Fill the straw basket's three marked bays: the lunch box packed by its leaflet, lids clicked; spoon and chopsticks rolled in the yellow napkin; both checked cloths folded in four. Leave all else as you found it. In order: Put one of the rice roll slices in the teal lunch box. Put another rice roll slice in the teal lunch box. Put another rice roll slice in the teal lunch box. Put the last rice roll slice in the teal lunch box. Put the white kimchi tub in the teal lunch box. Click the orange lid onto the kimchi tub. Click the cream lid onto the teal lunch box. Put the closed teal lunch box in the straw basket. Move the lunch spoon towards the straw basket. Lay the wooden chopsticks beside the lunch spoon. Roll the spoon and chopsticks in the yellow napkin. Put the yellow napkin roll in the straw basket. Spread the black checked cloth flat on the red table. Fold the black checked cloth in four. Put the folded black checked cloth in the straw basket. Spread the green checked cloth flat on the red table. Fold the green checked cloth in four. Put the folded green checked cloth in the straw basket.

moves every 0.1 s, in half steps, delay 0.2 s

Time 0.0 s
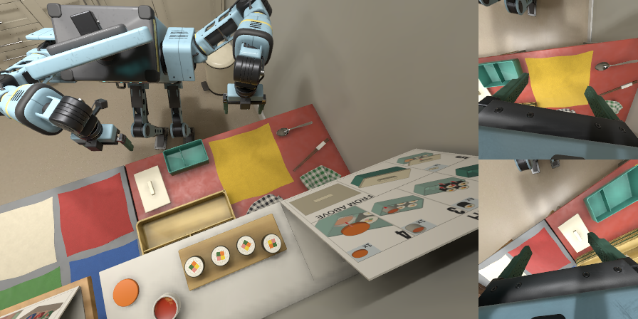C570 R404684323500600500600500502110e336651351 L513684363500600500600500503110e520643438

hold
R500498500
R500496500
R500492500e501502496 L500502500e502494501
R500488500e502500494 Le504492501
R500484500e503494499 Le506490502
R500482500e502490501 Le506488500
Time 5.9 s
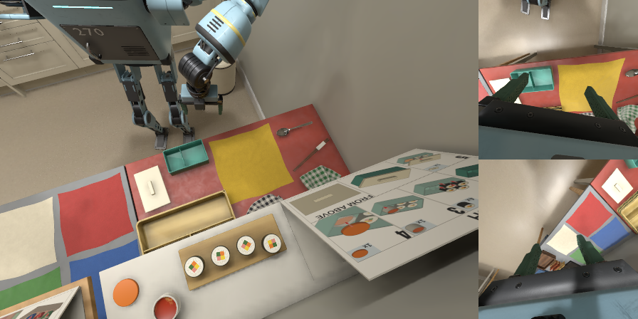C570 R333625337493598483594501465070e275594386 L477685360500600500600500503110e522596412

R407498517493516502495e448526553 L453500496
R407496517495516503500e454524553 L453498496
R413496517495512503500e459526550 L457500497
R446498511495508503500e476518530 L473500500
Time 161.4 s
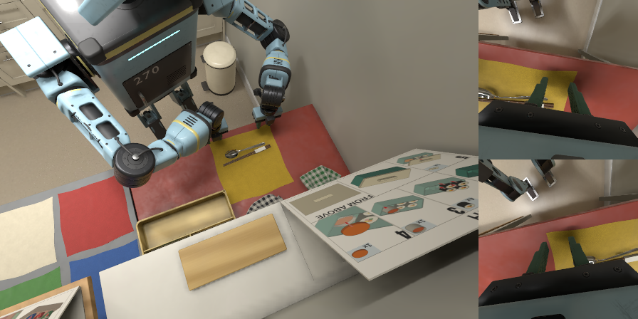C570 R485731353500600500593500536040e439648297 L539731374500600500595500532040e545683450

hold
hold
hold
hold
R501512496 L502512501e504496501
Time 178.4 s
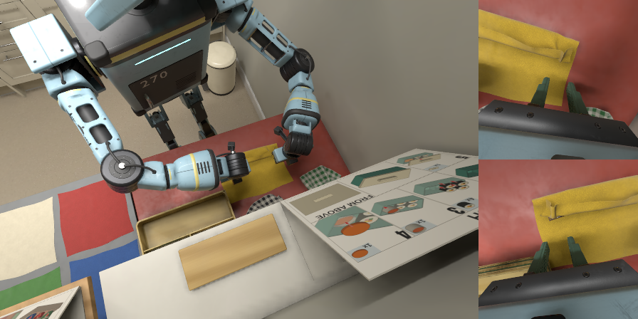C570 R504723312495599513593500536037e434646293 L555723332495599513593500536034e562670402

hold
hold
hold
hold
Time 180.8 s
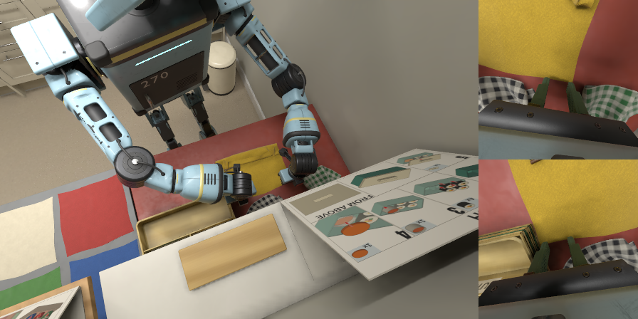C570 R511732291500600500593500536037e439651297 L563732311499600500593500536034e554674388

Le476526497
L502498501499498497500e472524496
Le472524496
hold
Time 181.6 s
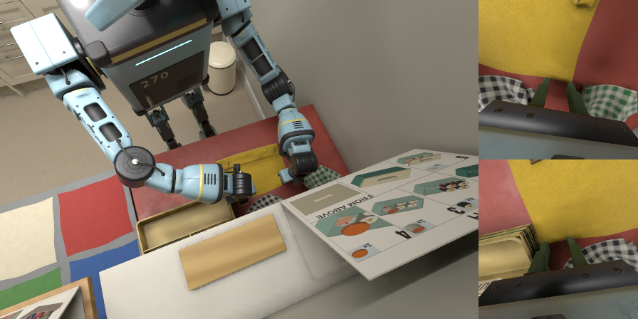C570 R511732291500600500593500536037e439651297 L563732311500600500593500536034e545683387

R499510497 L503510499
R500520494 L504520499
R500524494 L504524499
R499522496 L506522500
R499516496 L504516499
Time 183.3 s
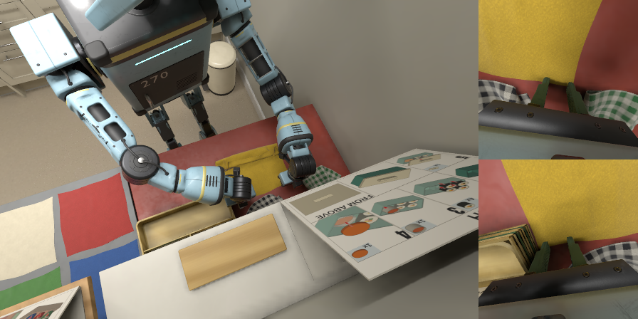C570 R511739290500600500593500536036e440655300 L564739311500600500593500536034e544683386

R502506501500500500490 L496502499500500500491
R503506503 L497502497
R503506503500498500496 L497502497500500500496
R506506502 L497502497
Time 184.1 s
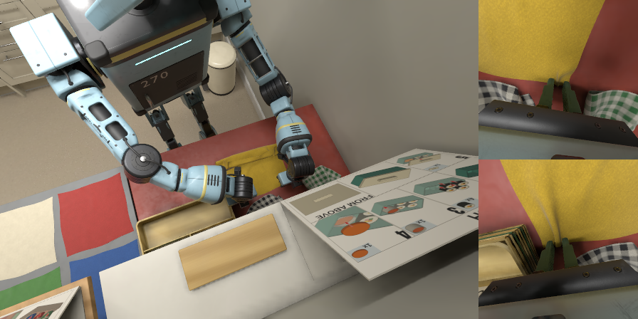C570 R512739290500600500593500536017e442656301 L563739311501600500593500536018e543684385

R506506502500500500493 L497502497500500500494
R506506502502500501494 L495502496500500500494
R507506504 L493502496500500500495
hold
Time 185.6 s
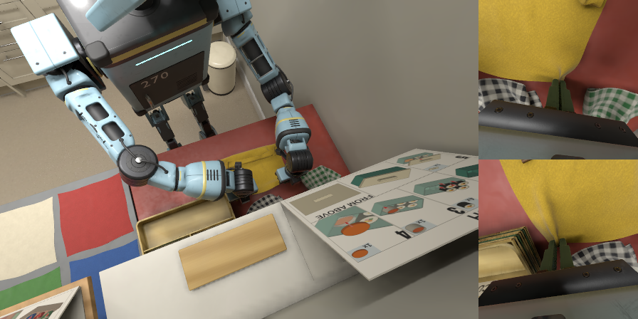C570 R513733293502600495593500536008e440651298 L561733312502600495593500536002e545686391

R486470525489500495500 L492470525489500496500
R487474529490500497500 L491474531489500495500
R487474529489502496500 L490476532489500495500
R486474531489500496500 L490474532489500496500
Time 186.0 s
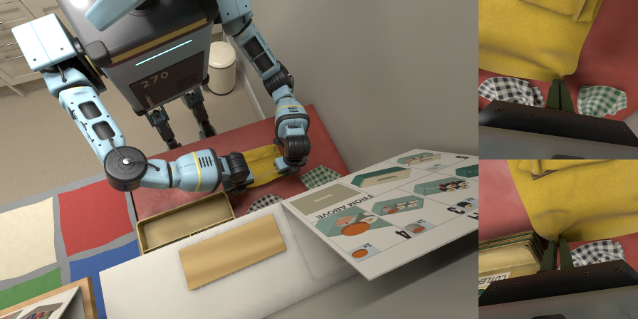C570 R510726298506599485593499537008e436644294 L559726317505599485593500536002e548690400

R486474531489500496500 L488474532490500497500
R484478531489500496500 L488478532491500495500
R486484533489500496500e509474505 L489482534489500495500e498516547
R484490537487500496500 L488488538487500496500
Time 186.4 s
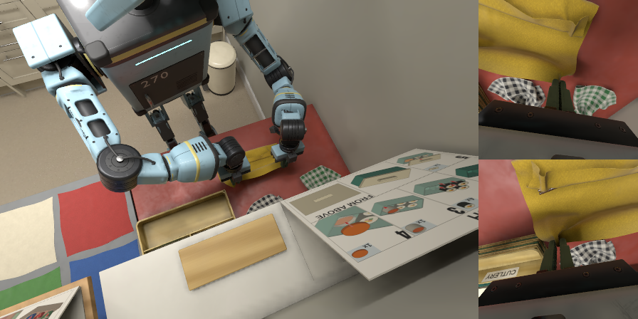C570 R507720305510597477593499536008e435638293 L556720324509597477593500536002e550692410

R484490539487500496500 L488492540487500496500
R484490537487500496500 L486492540485500493500
R484492537487500496500 L486492538485500493500
R482494538487500496500 L486494538487500494500
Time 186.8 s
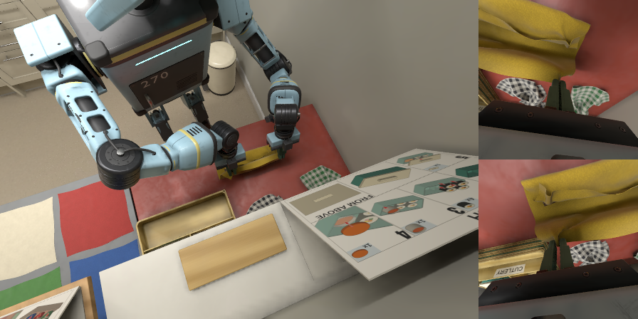C570 R504717313513594467593499536008e438633294 L553717333512594467593500536002e549696421

R484502539487500496500 L488502538487500496500
R484510539485500495500 L488510538487498496500
R484514539485500495500 L488514540487498494500
R484512537487500496500 L486514540485500493500
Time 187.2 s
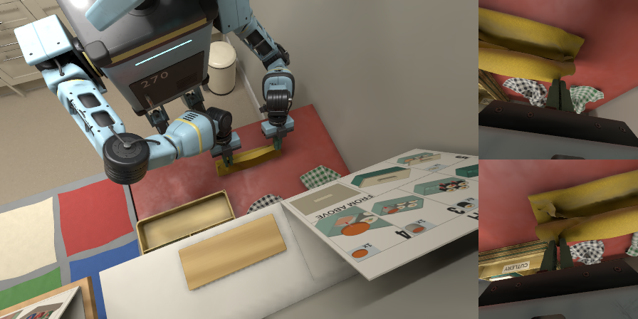C570 R501716322517589458593499536008e442632297 L550716341516589457593500536002e548697435

R484512537487500496500 L488514538485500493500
R482514536487500496500 L488514538487500494500
R486518533487502496500 L487516534487500496500
R487522529489502496500e521536527 L491522531489500496500
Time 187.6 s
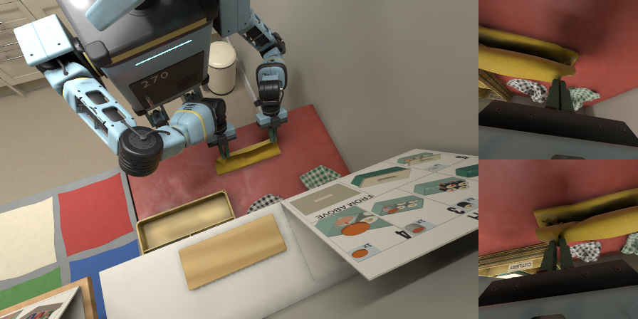C570 R498718330521583448593500537008e448635303 L547718350520583448593500536002e545697451

R487522527490500497500e511550520 L491524529491500495500
R487522527490500497500e512544523 L490524526491500495500
R487524527490500497500 L491524529491498495500
R489524528490500497500 L493522529491498495500
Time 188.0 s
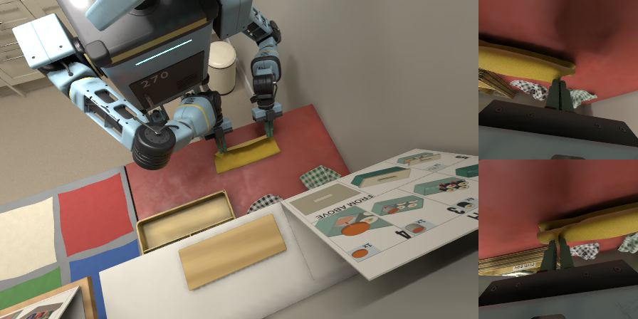C570 R495723337523577441593500536008e453642309 L544723357522578441593500536002e540694464

R490520524492500498500e507538523 L492522525492500498500
R492520520494500498500e498548514 L494522519494500498500
R490520518496500499500e498542514 L495520517497498497500
R493518517496500501500e498536514 L495518517497498497500
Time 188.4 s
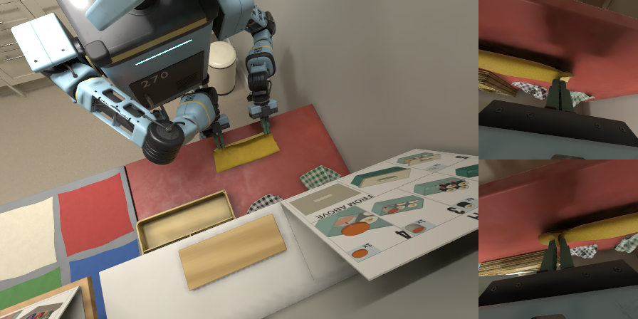C570 R493728343525573436593500536008e456650315 L542727363524573436593500536002e534692475

R495510509e498524508 L496512511
hold
L502500501500500500500
hold
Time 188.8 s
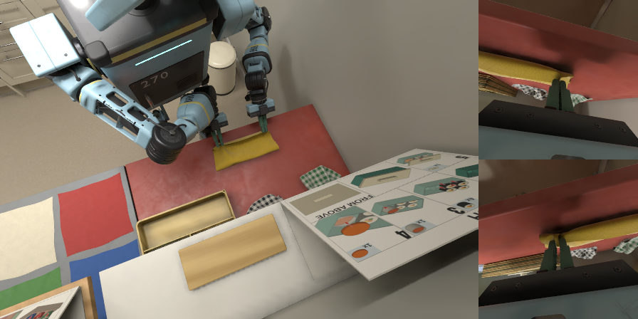C570 R491731347526571434593500536008e456658318 L540731366526571434593500536002e530691479

R500502500
hold
R497502503 L501500504
R495502511500500500516e495516503 L496502511500500500520
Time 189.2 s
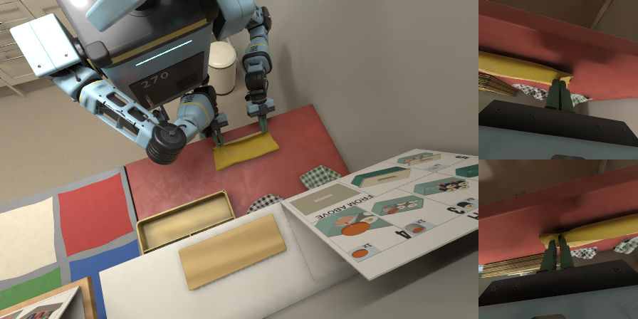C570 R491731347526571434593500536008e456658318 L540731366525571434593500536002e530691479

R493502515e492524504 L495502515
R493500515500502500520e492522504 L495500515500500500519
R496498513e496516505 L494500513
R496498511500500500518 L495498511
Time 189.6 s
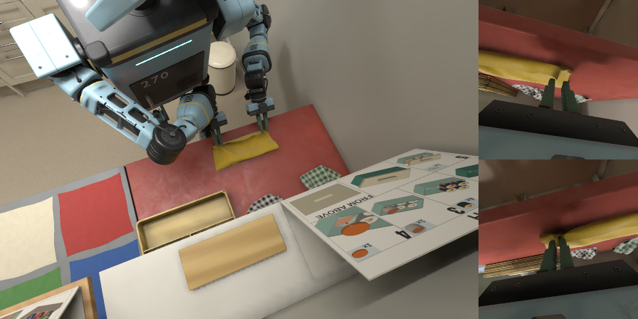C570 R490732348526570434593500536008e455661318 L540731368525571434593500536021e530689481

R493492515e499510504 L495492515
R492480519e497510503 L494480519500500500503
R496470513504500501500 L500470515504500501500
R499462502511500504500 L507468504510500503500
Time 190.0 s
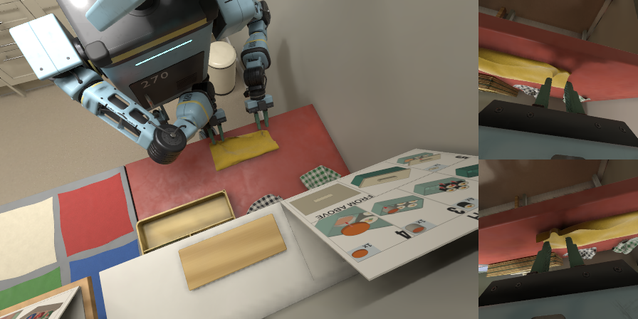C570 R489731352526571434593500536030e454663319 L539730371525571434593500536026e529687484

R502468494511500505500 L507482498
R502486494505500504503 L505494497504500501500
R500498500502500501500
hold
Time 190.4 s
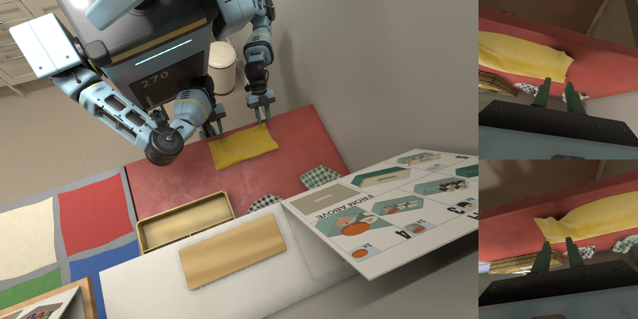C570 R489723353524575438593500536030e453661316 L539725373524574437593500536029e533684484

hold
hold
hold
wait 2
R510496495506512500504e501492496 L508494494506500502503
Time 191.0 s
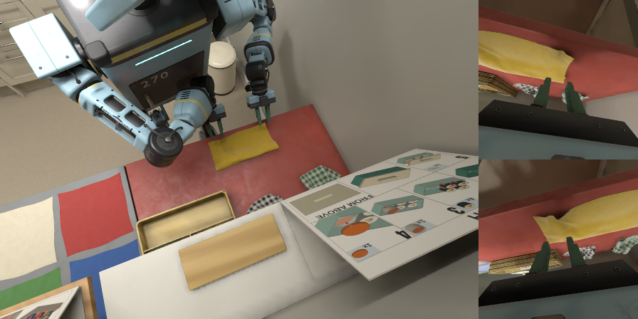C570 R489723353524575439593500536033e453661316 L540725373524574438593500536029e534684484

R519492487515526500507e502482492 L518490489509500505500
R522492484516530501500e499484491 L523488486511500505500
R521492486516530501500e499488491 L523490486513500504500
R521490488516530501500e498494493 L521488488513500504500
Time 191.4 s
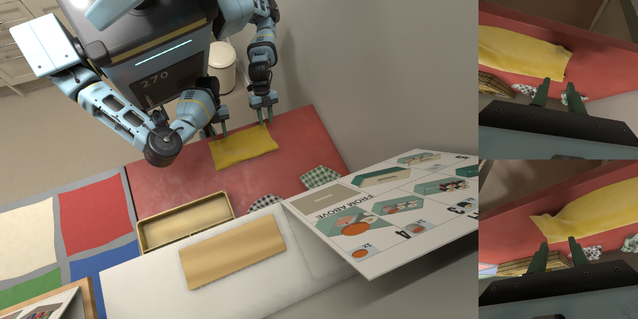C570 R491722351516579442597498524040e453659315 L542723371523577441593500536032e538683481

R523490488516530501505e496500492 L521488488513500506500
R523490488516530501500e499490496 L521486486511500505503
R523490488515530500503e502482494 L521488488511500504500
R523488488515528500500e499488496 L521488488511502504500
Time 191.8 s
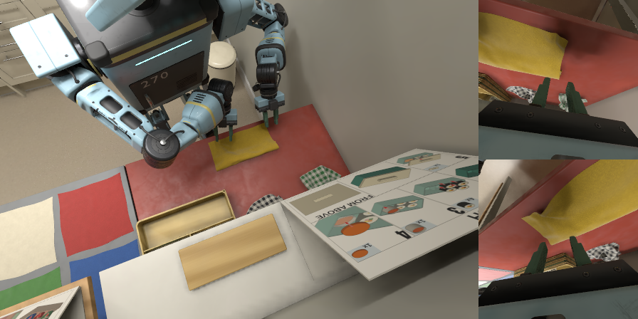C570 R496720348503587450600497501045e452657313 L547720368520584449593500536032e546683473

R522490490516528501500e497500495 L521490488513502506500
R522490490517530499500 L523488486513500506500
R523492488515530498504 L523490488511500504500
R522498490514530496500 L520492489510500503500
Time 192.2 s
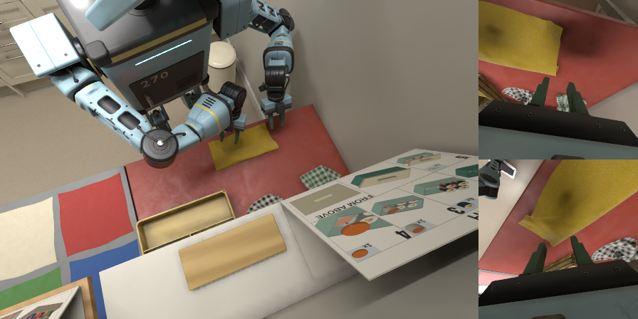C570 R501718346492592461598499478048e452655312 L552718365516589457593501536035e552683466

R519508493511532493500 L519496491510500503500
R517512493509532492500 L519498491508500502500
R519510493509530490503 L518498491508500502500
R519510493509532490500 L519498493508500502500
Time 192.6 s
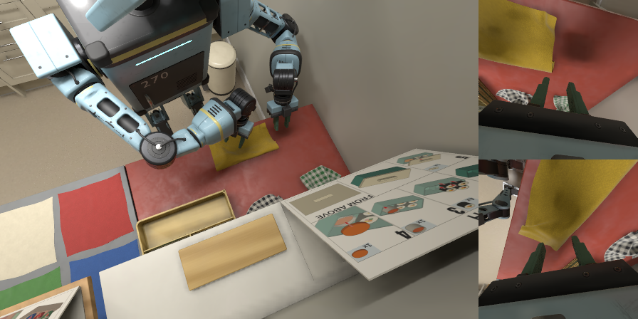C570 R506718344488595473589498455052e451657312 L556716363514592463593500536035e555683459

R519510491509532490500 L519496491508500502500
R519510491509532490500 L517498493507500504500
R519510491509532490504 L519498493508500502500
R519510493509532490500 L519498491508500502500
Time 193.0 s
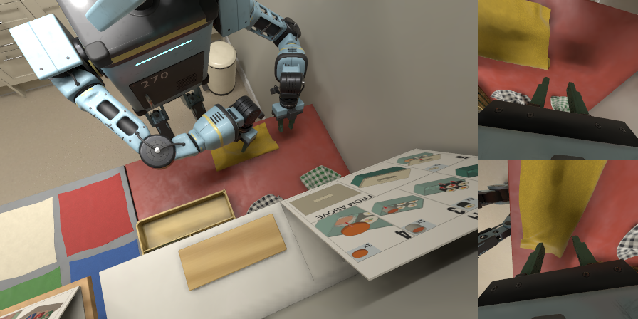C570 R510720342490598483575496434055e450660312 L560715361512594469593500536035e557683454

R519510493509532490500 L519498491508500502500
R519510493511530491500 L519498493508500502500
R519510491509530490503 L519496493510500503500
R521510492509532490500 L519496491508500502500
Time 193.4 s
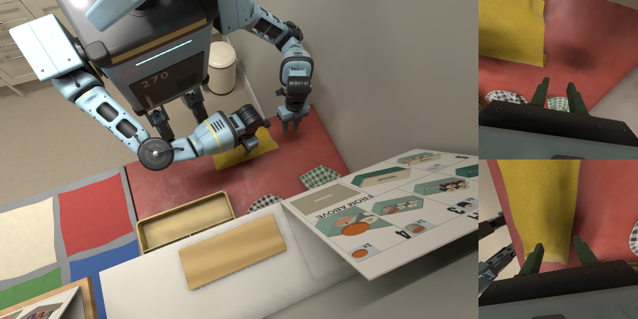C570 R514722340494599492557497418059e448663311 L564715360510596475593500536035e559683449

R519510491509530490500 L517498493508500502500
R512514495506518494500 L510500495
R504518499
R499520502 L500500500
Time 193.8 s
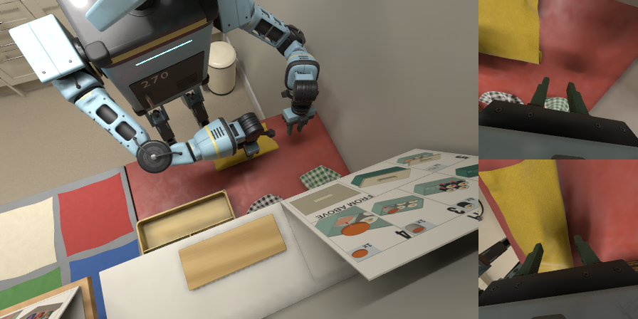C570 R518724339499600499539500408062e447666311 L568714358508598480593500536035e561682443

R499518502
R500512500
hold
hold
